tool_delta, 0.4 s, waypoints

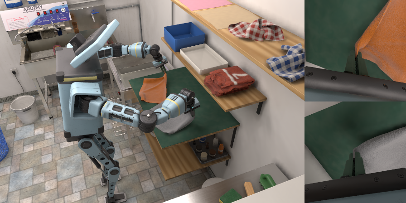R 208 1115 1204, 25 94 22, -91 30 -29, 3. L 42 1113 1720, 34 94 -4, -91 31 -28, 4. Base. Camera 2092, -3 64 77, 100 5 0

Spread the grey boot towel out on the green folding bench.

R500503499500500500498 L500503499500500500496 B502500500
